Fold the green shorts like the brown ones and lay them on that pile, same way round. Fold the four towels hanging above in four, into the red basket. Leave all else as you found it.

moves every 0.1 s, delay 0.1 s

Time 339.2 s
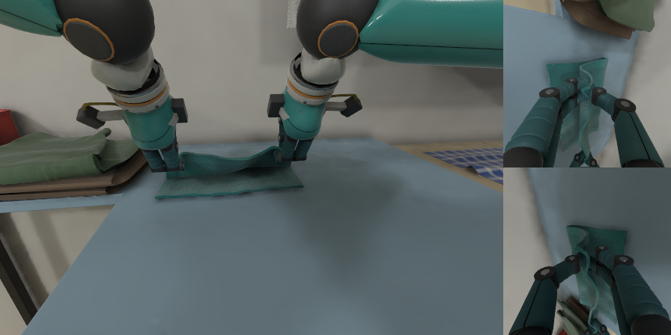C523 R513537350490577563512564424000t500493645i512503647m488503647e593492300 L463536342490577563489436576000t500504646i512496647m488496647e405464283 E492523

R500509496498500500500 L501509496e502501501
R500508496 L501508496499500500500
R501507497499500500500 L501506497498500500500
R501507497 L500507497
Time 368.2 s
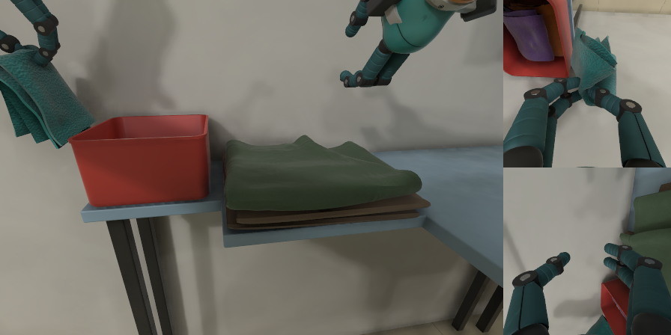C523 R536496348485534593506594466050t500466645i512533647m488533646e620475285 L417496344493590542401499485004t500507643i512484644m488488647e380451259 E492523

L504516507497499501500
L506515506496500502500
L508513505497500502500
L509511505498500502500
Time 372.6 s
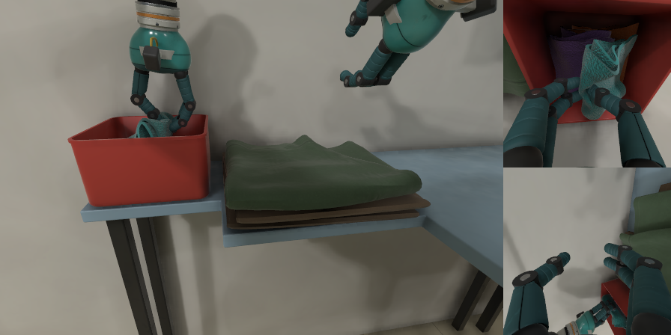C523 R536496348485534593506594466050t500466645i512533647m488533646e620475285 L459523355485598514402487485004t500508644i512484644m488489647e421463290 E492523

L504509500497499499500
L502509500497500499500
L501509500498500499500
L501508501498500499500
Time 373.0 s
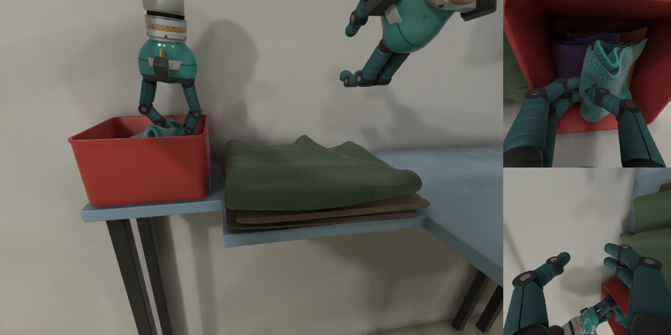C523 R536496348485534593506594466050t500466645i512533647m488533646e620475285 L460526355486598511402488485004t500507644i512484644m488489647e424465290 E492523

L501507500498500499500
L500504500
hold
hold
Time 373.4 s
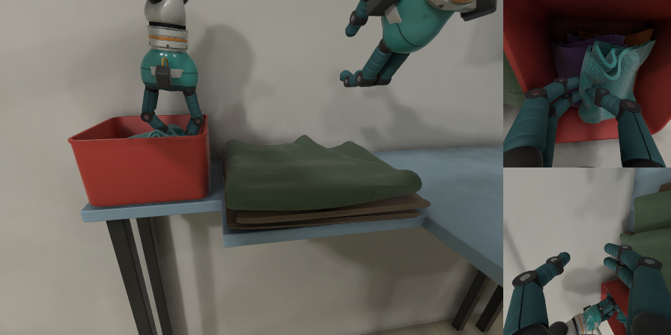C523 R536496348485534593506594466050t500466645i512533647m488533646e620475285 L461529355488599509402489485004t500507644i512484644m488489647e425467291 E492523

hold
L501502500500500498500
L501503500500499496500
L501504500500499495500
L501503500500500495500
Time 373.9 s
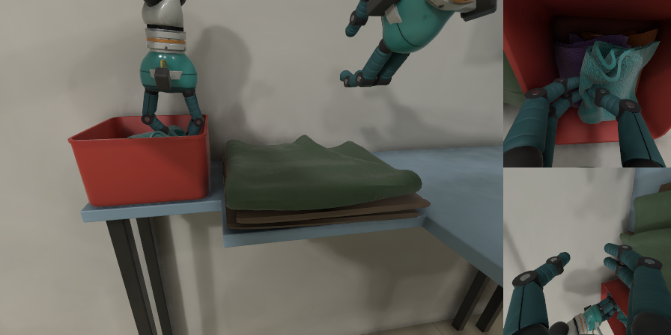C523 R536496348485534593506594466050t500466645i512533647m488533646e620475285 L461530355491599509401493484004t500507644i512484644m488488647e424468290 E492523

L502503500500500495500
L502503500500499495500
hold
L500501500
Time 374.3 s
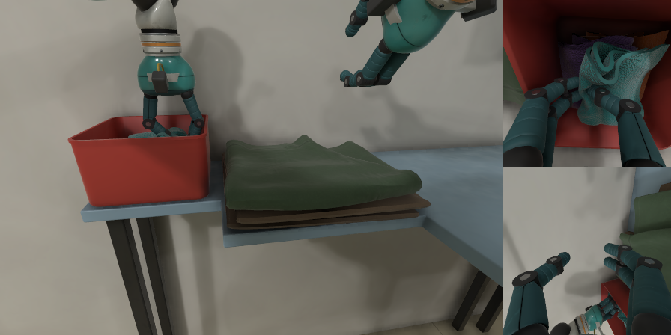C523 R536496348485534593506594466050t500466645i512533647m488533646e620475285 L462531355498600509401500484004t500507644i512484645m488488647e421470289 E492523

hold
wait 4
L500500500499501500500t500482489i500512495m500520490
Lt500499497i500502499m500504496
Lt500515501i500494502m500491499
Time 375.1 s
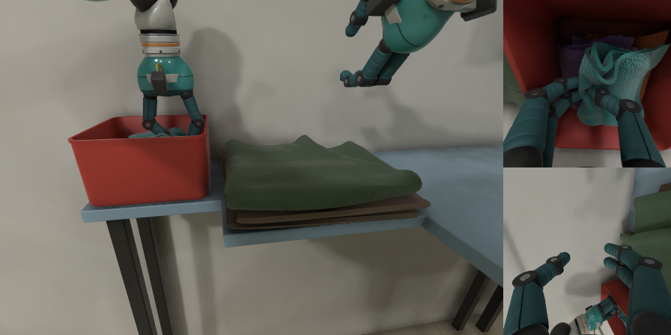C523 R536496348485534593506594466050t500466645i512533647m488533646e620475285 L462531355498600508401500485004t500507644i512484645m488488647e421470290 E492523

Lt500518502i500492502m500488500
Lt500518502i500491502m500487500
Lt500513501i500493501m500492500
Lt500509501m500498500
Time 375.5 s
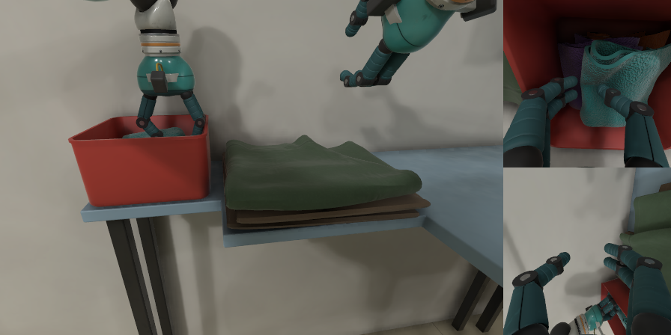C523 R536496348485534593506594466050t500466645i512533647m488533646e620475285 L462531355499600508401500485031t500525645i512477647m488476647e421470290 E492523

Li500496500
Li500498500
Lt500501501
Lt500500501
Lt500498500
Lt500498500i500501500
Lt500498500
L501497501501500500500t500498500
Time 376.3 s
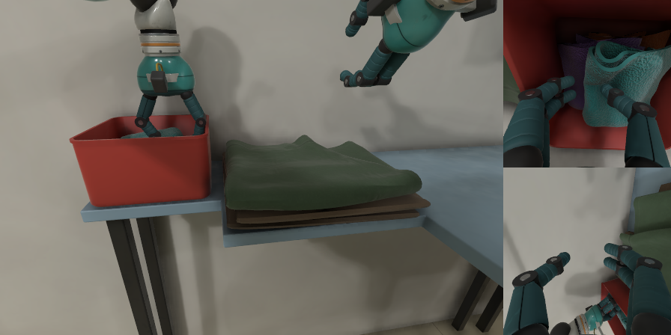C523 R536496348485534593506594466050t500466645i512533647m488533646e620475285 L462531355499600508401500485036t500528646i512474647m488476647e421470290 E492523

L502493501502499500500t500497500i500501500
L502489500503499500500i500501500
L501487500504500501500i500501500
L501486500504500501500
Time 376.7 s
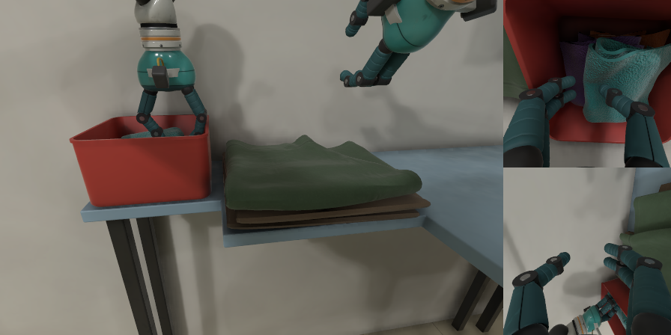C523 R536496348485534593506594466050t500466645i512533647m488533646e620475285 L463529356498599511401500484033t500526646i512475647m488476647e420468289 E492523

L501485499504500500500
L499484498505500500500
L498483497505500501500e490487496
L498483496505500501500
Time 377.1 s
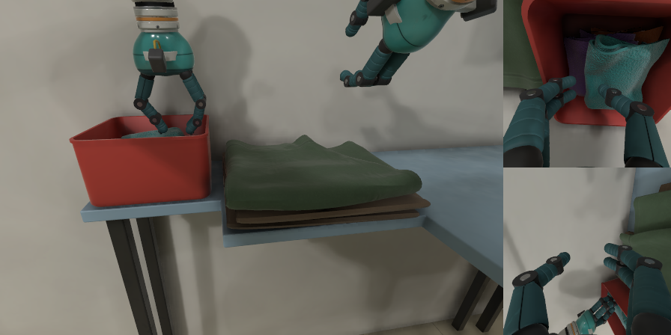C523 R536496348485534593506594466050t500466645i512533647m488533646e620475285 L463521355497598519401500484032t500525646i512476647m488476647e416463288 E492523

L498484495505500501500
L497486495504500501500
L497485495504500500500
L496487495504500500500
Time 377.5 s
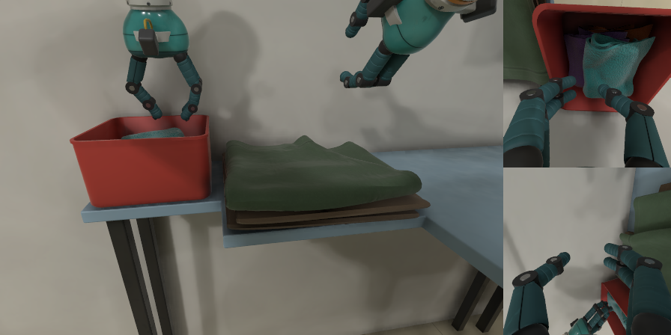C523 R537496348485534593506594466050t500466645i512533647m488533646e620475285 L462516353496597525401500484032t500525646i512476647m488476647e413461286 E492523

L496489495503500500500
L496491495502500501500
L497493496502500501500
L498496498
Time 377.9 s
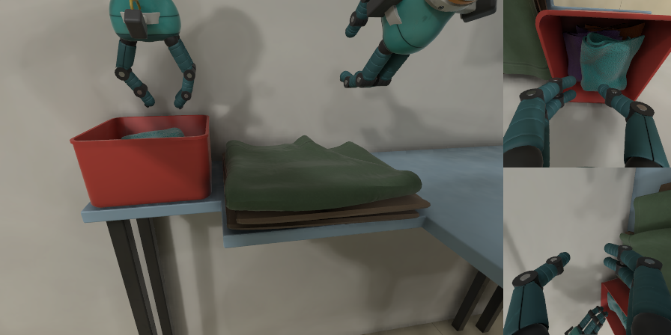C523 R536496348485534593506594466050t500466645i512533647m488533646e620475285 L460510351495595529401500484032t500525646i512476647m488476647e409458284 E492523

hold
hold
R499500500 L502499499501502502500t500504500i500497500m500496500
L503498498502504504500t500509500i500491500m500491500
